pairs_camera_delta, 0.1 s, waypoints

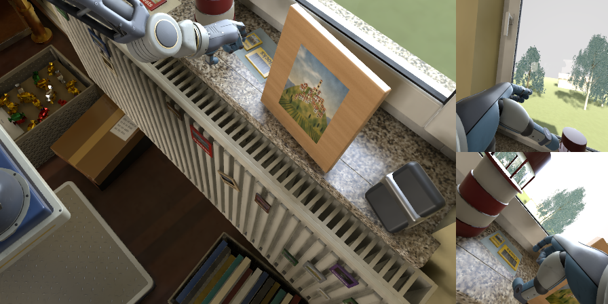R 2 -220 804, 28 25 93, 79 -61 -7, 40, tips 13 3 98, 12 75 98, 5 37 62, -8 34 55. L -276 -465 581, 91 7 40, -3 99 -11, 81, tips 13 10 103, 18 -89 104, 3 -89 105, -11 -90 102. Camera 1682, 0 -44 -90

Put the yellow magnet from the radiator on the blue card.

done
